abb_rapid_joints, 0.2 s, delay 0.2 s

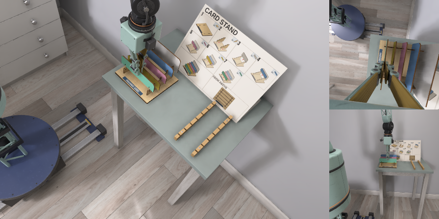R joints 34 47 121 3 12 55, 571 -356 107, 0 1 -100, 100 -1 0, 3. Torso joints 262. Base. Camera 86 -821 947, 44 26 -86, 69 -71 14
MoveAbsJ [33.7,47.3,120.9,2.7,11.8,54.5], vmax, fine, tool0;
g_MoveTo 2.7;
Set_torso [261.6];
Set_base [0.0,0.0,0.0];

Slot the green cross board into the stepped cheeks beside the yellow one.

MoveAbsJ [33.6,48.1,120.8,2.6,11.2,54.5], vmax, fine, tool0;
g_MoveTo 0.0;
Set_base [0.1,-0.1,0.0];
